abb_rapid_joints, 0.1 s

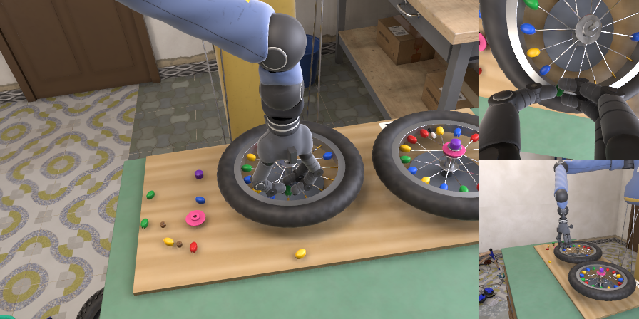R joints 84 30 -113 94 -65 -6 60, 743 -145 113, -2 1 -100, -7 100 1, 3, tips 0 -15 159, 15 7 159, -15 14 161. Torso joints 878. Camera 1359 -313 789, -74 9 -67, 22 97 -11
MoveAbsJ [84.5,30.0,-113.0,94.4,-64.9,-5.6,60.0], vmax, fine, tool0;
g_MoveTo 3.0;
Set_thumb [0.0,-15.1,158.9];
Set_index [15.2,6.9,159.0];
Set_middle [-15.2,13.9,161.2];
Set_torso [877.6];

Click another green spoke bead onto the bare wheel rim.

MoveAbsJ [83.5,31.8,-112.0,96.0,-63.0,-7.4,63.1], vmax, fine, tool0;
g_MoveTo 0.0;
Set_thumb [0.0,-11.6,156.4];
Set_index [15.2,7.6,159.7];
Set_middle [-15.2,7.7,158.0];
